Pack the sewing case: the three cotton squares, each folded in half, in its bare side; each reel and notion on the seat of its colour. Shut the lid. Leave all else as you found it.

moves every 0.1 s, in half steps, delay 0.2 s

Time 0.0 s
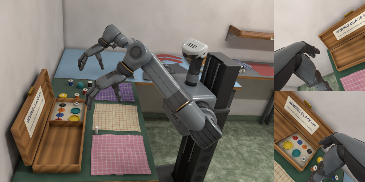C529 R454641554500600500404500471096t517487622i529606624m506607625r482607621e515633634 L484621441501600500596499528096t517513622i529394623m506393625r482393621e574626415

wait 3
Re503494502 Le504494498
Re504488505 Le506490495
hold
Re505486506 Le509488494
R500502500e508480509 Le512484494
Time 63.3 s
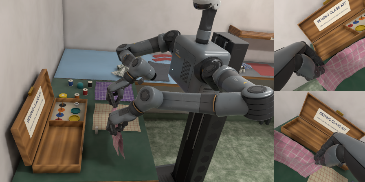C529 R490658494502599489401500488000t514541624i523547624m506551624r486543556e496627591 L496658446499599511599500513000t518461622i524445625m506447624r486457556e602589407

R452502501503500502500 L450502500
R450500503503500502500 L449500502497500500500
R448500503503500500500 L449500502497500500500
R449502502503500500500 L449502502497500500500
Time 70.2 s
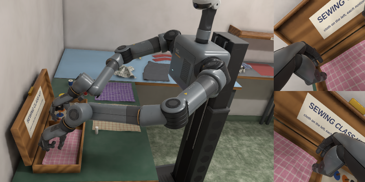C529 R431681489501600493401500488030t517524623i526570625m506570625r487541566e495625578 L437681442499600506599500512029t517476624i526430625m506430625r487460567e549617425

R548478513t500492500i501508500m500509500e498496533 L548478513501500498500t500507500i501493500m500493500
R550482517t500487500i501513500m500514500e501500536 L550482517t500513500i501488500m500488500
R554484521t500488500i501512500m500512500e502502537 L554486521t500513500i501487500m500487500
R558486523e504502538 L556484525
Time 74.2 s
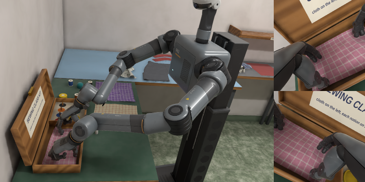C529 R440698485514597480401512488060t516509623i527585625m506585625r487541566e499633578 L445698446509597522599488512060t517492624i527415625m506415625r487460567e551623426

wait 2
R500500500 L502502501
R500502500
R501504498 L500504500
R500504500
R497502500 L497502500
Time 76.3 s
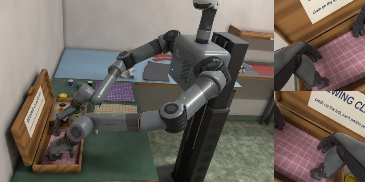C529 R436699484514597480401512489060t516509623i527585625m506585625r487541566e499632575 L441699445509597522599488512060t517492624i527415625m506415625r487460567e547624430

R500504500
L502504501
L500504500501500498500
R500502500
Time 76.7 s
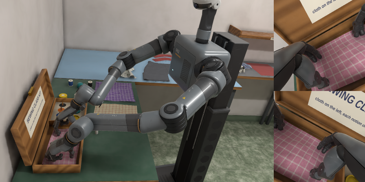C529 R436699484514597480401512488060t516509623i527585625m506585625r487541566e499633574 L441699445509597522599488512060t517492624i527415625m506415625r487460567e548625430

R500502500 Lm500500499
hold
hold
hold
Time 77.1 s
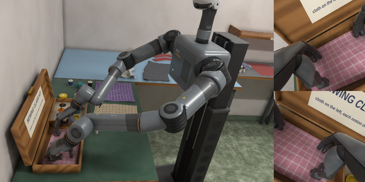C529 R436700484514597480401512488060t516509623i527585625m506585625r487541566e499633574 L441700445509597522599488512060t517492624i527415625m506415624r487460567e547625430

Lm500500501
R500502500
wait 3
R497502500 L498502499
R493502500 L496502499
R491500498 L491502498m500499501
R491500498m500501500 L491502498
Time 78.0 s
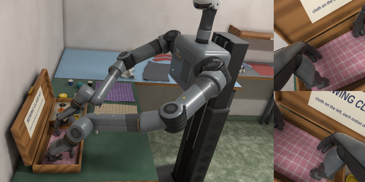C529 R436700484514597481401512488059t516509623i527585625m506584625r487541566e499633574 L441700445509597522599488512060t517492624i527415625m506416624r487460567e547625430

R491502498 L491500498
R491502498 L491500498
R491500498m500502500 L490502500m500496501
R493500500 L490502500
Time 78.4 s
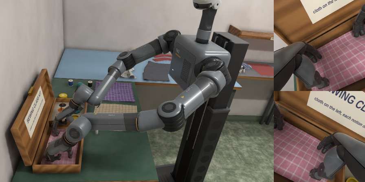C529 R434700484514597480401512488059t516509623i527585625m506584624r487541566e500632572 L439700445509597522599488512059t517492624i527415625m506417625r487460567e545625432

R494502501m500502500
hold
Lm500496500
Lm500496500
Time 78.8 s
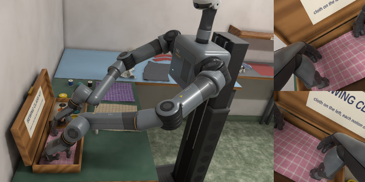C529 R433700484514597480401512489060t516509623i527585625m506585624r487541566e500632572 L438699445509597522599488512060t517492624i527415625m506416625r487460567e544625433

L500502500m500496500
R503500500 L504502501
R507502500 L507502500
R510502500 L509502502
R510502503m500500501 L512502501
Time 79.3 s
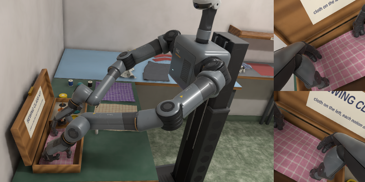C529 R434700484514597480401512488060t516509623i527585625m506586624r487541566e500632572 L439699445509597522599488512061t517492624i527415625m506412625r487460567e545625432

R510500503 L512502501m500501500
R510502500m500499501 L512502501m500502500
R510502500 L512502501m500503500
R510502500m500498500 L510502500m500503500
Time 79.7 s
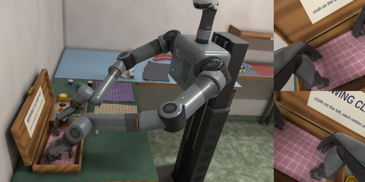C529 R436699484514597480401511489061t516509623i527585625m506587625r487541566e500633574 L441699446509597522599488512062t517492624i527415625m506412625r487460567e547625430

Lm500503500
Lm500503500
R500502500
hold
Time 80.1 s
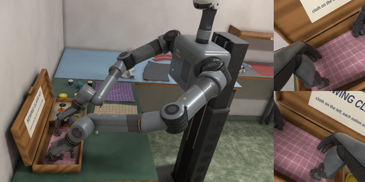C529 R437700485514597480401512489060t516509623i527585625m506585625r487541566e500633575 L442700445509597522599488512060t517492624i527415625m506415624r487460567e548625429

R502500501501500498500
R502498501506498499500 L500498500494500501500
R502496504510498503500 L501494498487500500500
R501492506513498502500 L502492497486500499500
R501492508513498502500 L503492492487500500500m500499500
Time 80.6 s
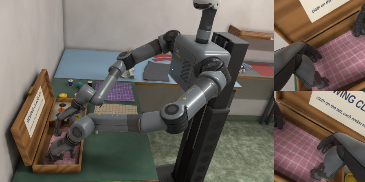C529 R437699485513598485401512488060t516509623i527585625m506585625r487541566e499633574 L442699445509598518599489512060t517492624i527415625m506416624r487460567e548624429

R499496512 L503496490
R496500515 L501500486
R492502517 L498502483
R491502516 L495502486
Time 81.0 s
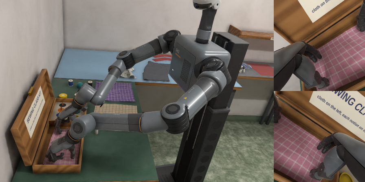C529 R437698488512599491401511488060t516509623i527585625m506585625r487541566e499632575 L443698443509599512599489513060t517492624i527415625m506415624r487460567e549624428

R493502510 L490500493
R492500504 L488500496
R487500500 L487500498
R484500498 L484500495
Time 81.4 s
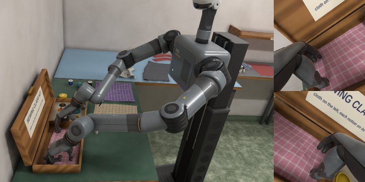C529 R435699490512599490401511488060t516509623i527585625m506585625r487541566e499632576 L441699441509599512599489513060t517492624i527415625m506415624r487460567e547624430

R482502497 L481500498
R482500497 L481500498
R482500497 L484500498
R485500496 L487500498
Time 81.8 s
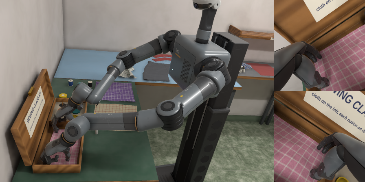C529 R431699489513599490401511488060t516509623i527585625m506585625r487541566e499631573 L437699440509599512599489513060t517492624i527415625m506415624r487460567e544624433

R488500499 L490500500
R494500498 L492498501
R497496498 L496496502
R500490500 L500490503
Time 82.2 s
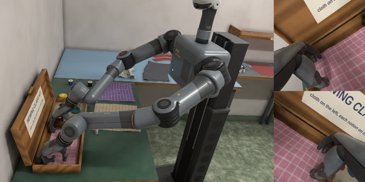C529 R429699489513599490401511488060t516509623i527585625m506585625r487541566e499630570 L435699440509599512599489513060t517492624i527415625m506415624r487460567e541624436

R502480501 L502482501
R504474498 L503476502
R504472495 L505472504
R504472498 L505472504
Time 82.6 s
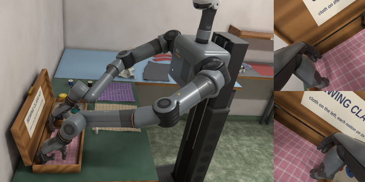C529 R429696488512599490401511488060t516509623i527585625m506585625r487541566e498629571 L435696440509599512599489513060t517492624i527415625m506415624r487460567e542623435

R510470497e490484513 L508472506
R517470498 L516470509
R526468499 L524468515e521480468
R533466500 L531466516
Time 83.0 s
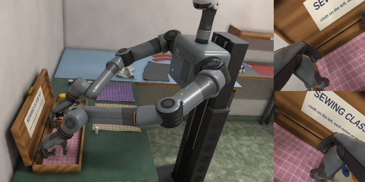C529 R431689488512599490401511488060t516509623i527585625m506585625r487541566e497627574 L437689442509599512599490513060t517492624i527415625m506415624r487460567e545620430

R536468502 L535468516
R536472505 L535472516
R537476510502500501500 L536478515500502500500
R536478515 L536480515499502502500
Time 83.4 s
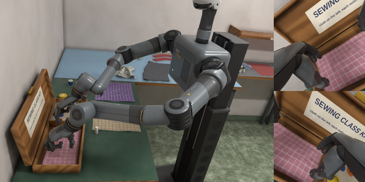C529 R438683488512599490401511488060t516509623i527585625m506585625r487541566e496626579 L444682445509599512599490513060t517492624i527415625m506415624r487460567e551616423

R538480519502498504500 L539480514498500503500
R540482520501498506500 L542480514498500506500
R543482522502500507500e501498536 L544482515498500506500
R540482523502500507500e501494536 L542484514498500506500
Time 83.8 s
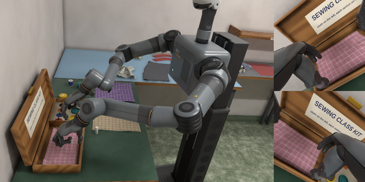C529 R447678492509599491401508487060t516509623i527585625m506585625r487541566e496627587 L452678448506599510599493513060t517492624i527415625m506415624r487460567e559615417

R536486522502500507500 L538486513498500506500
R531490518502500507500 L532490511498500506500
R523492512 L521492508496500505500
R514496508500500503500 L514496505
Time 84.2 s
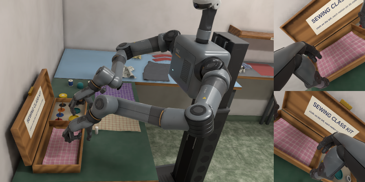C529 R454675497503600493401502488060t516509623i527585625m506585625r487541566e496626594 L460675451501600508599498513060t517492624i527415625m506415624r487460567e567614413

R506498505 L506498502
hold
R500500500 L500500500
hold
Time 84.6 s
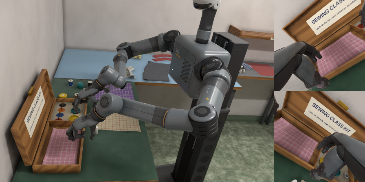C529 R456674498502600493401501488060t516509623i527585625m506585625r487541566e497626595 L462674451500600507599500513060t517492624i527415625m506415624r487460567e568614412

R502500501 L502500501
R502500507 L504500508
R506500515 L506500515502502501500e501496498
R511500528 L510500527e500500500
R517502540 L516500539e499504502
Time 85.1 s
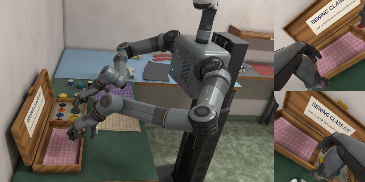C529 R457674500502600493401501488060t516509623i527585625m506585625r487541566e497626597 L463674453499600507599500512060t517492624i527415625m506415624r487460567e568613412

R522502551497502500500 L520502553502502501500
R526504562 L523504562
R528504569 L527504568503502500500
R532504571498502499500e527486570 L530504573503502500500
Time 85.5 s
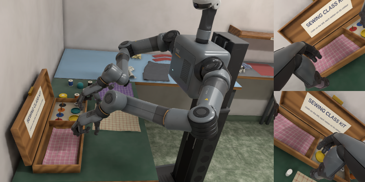C529 R461675510501600491401500489060t516509623i527585625m506585625r487541566e500627608 L467675463499600508599500511060t517492624i527415625m506415624r487460567e568615413

R534504575e532480574 L531504576503504500500
R537506578500502500500e539480574 L531506578
R535506576497502500500e545476574 L532506577502502501500
R535506574 L532506574502502501500
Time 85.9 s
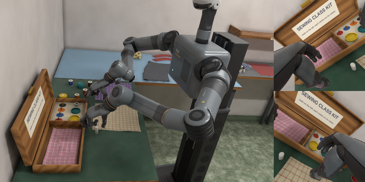C529 R469676527501600490400500490060t516509623i527585625m506585625r487541566e508623624 L473676479499600510600500509060t517492624i527415625m506415624r487460567e566620415

R534506568498502499500 L531506568503502500500
R533506562 L529506562503502500500e484516515
R529508552 L529506552503502500500
R528508543 L526506545
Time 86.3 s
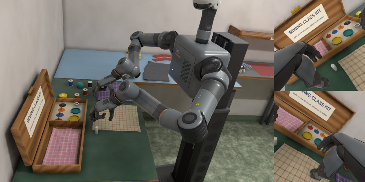C529 R476677542501599488400500491060t516509623i527585625m506585625r487541566e518616638 L480677494499599511600500508060t517492624i527415625m506415624r487460567e562625419

R525510536500500500500 L525510536
R524514531 L524516531
R525520526498500499500e542514524 L524520528502500501500
R526524529e561544526 L526524529
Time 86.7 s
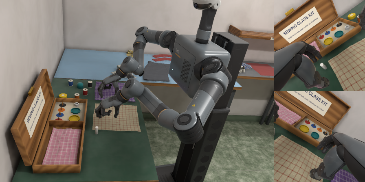C529 R481679550501599488400500491060t516509623i527585625m506585625r487541566e525611645 L485679503499599512600500508060t517492624i527415625m506415624r487460567e561629422

R526528529e558538523 L527526528
R524530528e540512517 L525530526
R524532525 L523532522501500498500
R523534522 L522532521
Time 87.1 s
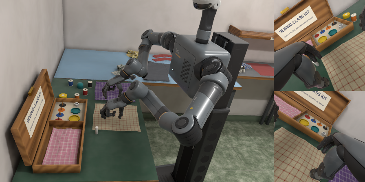C529 R487685556501599487400500491060t516509623i527585625m506585625r487541566e536617650 L491685509498599513600501508060t517492624i527415625m506415624r487460567e561634425

R520532520 L520532520
R518530519 L520530520
R515526516497500500500 L518526516502502501500
R513520512 L513520512
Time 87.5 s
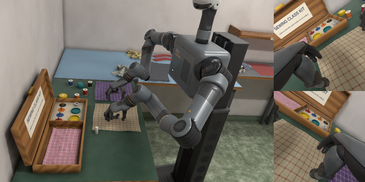C529 R491692560501599487400500492060t516509623i527585625m506585625r487541566e540617652 L495692513499599513600500508060t517492624i527415625m506415624r487460567e562639427

R511516508 L510516507
R506510505 L506510505e498500503
hold
hold
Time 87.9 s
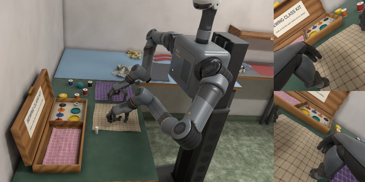C529 R494695562501599486400500492060t516509623i527585625m506585625r487541566e543616653 L497695515498599514600501507060t517492624i527415625m506415624r487460567e563641428

R500500500
hold
Rt500498500i500502500m500502500 Lt500503500i500497500m500497500
R498496496t500492500i501507500m500508500 L498496496t500507500i501492500m500492500
R496490492501500498500 L495490494500498497500m500493500
R494480485 L493482490
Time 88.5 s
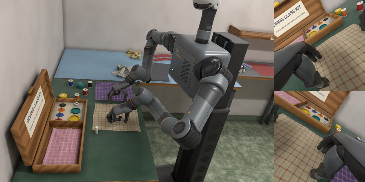C529 R493696563501599486400500492061t516508623i527586625m506586625r487541566e543616652 L497695515498599514600501507063t517493624i527414625m506414624r487460567e563641428

R490474480500500497500 L491474486500498497500i500499500
R485470474500498497500 L487470480500498497500
R483468470e488530486 L485468476501498496500
R482468467501500496500e490544483 L483468472501498496500
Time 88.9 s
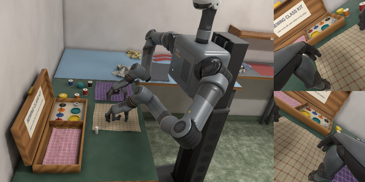C529 R492691559503599486400502491074t516501623i528592625m506592625r487541566e539617651 L496691513500599514600499509074t517498624i528408625m506408624r487460567e562638426

R484470465501500496500e481540478 L483470472501498496500
R480476463500498497500 L483478470
R479484462500498497500 L481484468500498497500
R480490457501500496500 L482490464501498496500
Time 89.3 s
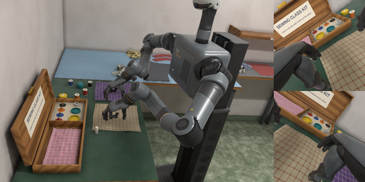C529 R488684552505599487401504490075t516501623i528592625m506592625r487541566e536626647 L492684507503599515599496510074t517499624i528408625m506408624r487460567e562633423

R480496453 L481496456
R479498442500500497500 L478498446500500497500
R476496432 L475498436500498497500e518468476
R473496422500500497500 L476496429502498497500
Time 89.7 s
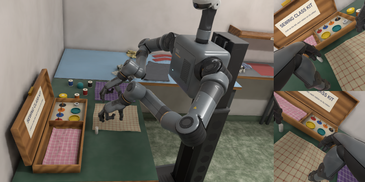C529 R484683542508599487401507490075t516501623i528592625m506592625r487541566e527634637 L488683498505599515599493511074t517499624i528408625m506408624r487460567e565629419

R471498418500500497500 L473496422
R471498416500498497500 L472498417501500498500
R472498414 L472498417500500497500
R472498414498500499500e457512418 L472498417500498497500
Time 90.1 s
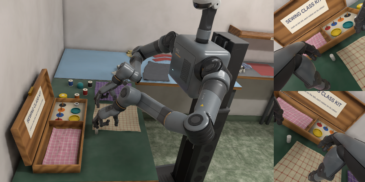C529 R478682525510599487401509489075t516501623i528592625m506592625r487541566e517642621 L483682483507598516599491511074t517499624i528408625m506408624r487460567e570621414

R471498416498500496500 L471498418501498498500
R470498420 L473498422501498498500
R474498425 L474498428501500498500
R476498435 L475498436500500497500e498478496
